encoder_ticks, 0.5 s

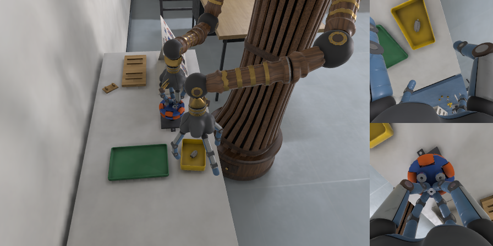R joints 17 14 -35 95 9 -106 137, 616 -131 123, 0 0 -100, -46 -89 0, 17, tips 0 -18 177, 18 0 178, -1 19 178, -18 -1 177. L joints 28 67 -97 70 61 -80 25, 791 177 183, 7 15 -99, -92 39 -1, 148, tips 0 84 179, 146 0 158, 0 -84 179, -146 0 157. Torso joints 581. Base. Camera 1259 535 991, -49 -45 -75, -69 72 2
2247,2210,1646,3124,2145,843,3603,17,0,-18,177,18,0,178,-1,19,178,-18,-1,177,2364,2808,945,2846,2738,1142,2335,148,0,84,179,146,0,158,0,-84,179,-146,0,157,581,0,0,2048

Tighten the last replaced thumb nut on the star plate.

2228,2209,1667,3125,2141,840,3713,21,0,-20,177,19,0,178,-1,21,178,-21,-1,178,2363,2808,945,2845,2738,1143,2335,148,0,84,179,146,0,158,0,-83,179,-146,0,158,581,0,0,2048
